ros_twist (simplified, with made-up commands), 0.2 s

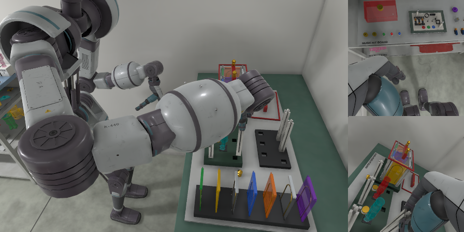R 696 -201 1064, 2 3 -100, 22 97 3, 3, tips 21 42 152, 24 74 154, 9 55 79. L 233 136 786, -56 -50 -66, -69 -15 71, 119, tips 21 14 152, 30 -130 154, 6 -130 154. Base. Camera 600 -828 1635, -17 74 -65, 98 16 -7

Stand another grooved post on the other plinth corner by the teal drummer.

right_twist: {linear: {x: -0.034, y: 0.000, z: -0.048}, angular: {x: 0.02, y: 0.01, z: 0.46}}
right_gripper: {position: 0.000}
right_thumb: {thumb_x: 0.007, thumb_y: 0.003, thumb_z: 0.001}
right_index: {index_x: 0.000, index_y: 0.000, index_z: 0.000}
right_middle: {middle_x: 0.000, middle_y: 0.005, middle_z: -0.003}
left_twist: {linear: {x: 0.000, y: 0.000, z: 0.000}, angular: {x: 0.00, y: 0.00, z: 0.00}}
left_gripper: {position: 0.119}
left_thumb: {thumb_x: 0.000, thumb_y: 0.000, thumb_z: 0.000}
left_index: {index_x: 0.000, index_y: 0.000, index_z: 0.000}
left_middle: {middle_x: 0.000, middle_y: 0.000, middle_z: 0.000}
cmd_vel: {linear: {x: 0.000, y: 0.000}, angular: {z: 0.00}}
